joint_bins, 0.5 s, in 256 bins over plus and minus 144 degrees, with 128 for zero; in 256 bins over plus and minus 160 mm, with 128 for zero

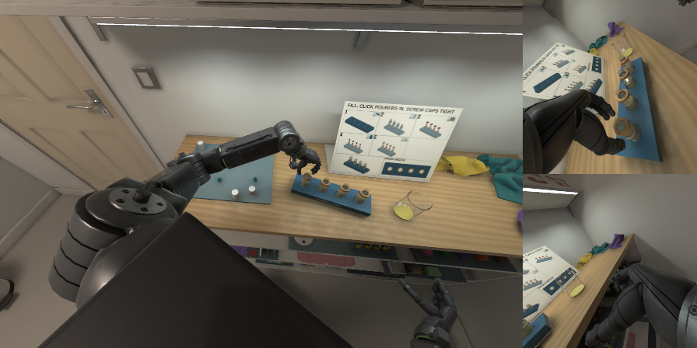R joints -35 28 -2 121 -42 -21 147, 412 -272 919, 77 54 -34, 57 -82 -1, 81, tips 13 -10 103, 18 89 104, 4 90 105, -11 90 102, -24 88 86. L joints 39 40 -43 101 56 -66 -3, 542 145 963, 1 0 -100, -73 68 -1, 39, tips 12 -13 105, 20 -64 106, 6 -66 106, -8 -35 48, -18 -35 43. Torso joints 810. Base. Head 36 52. Camera 113 43 1473, 50 36 -79, 59 -81 0

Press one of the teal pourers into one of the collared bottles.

128 128 128 128 128 128 128 255 128 128 128 128 128 128 128 128 128 128 128 128 128 128 128 118 144 135 131 145 134 111 141 128 128 128 128 128 128 128 128 128 128 128 131 128 129 133 128 128 128 128 128 128
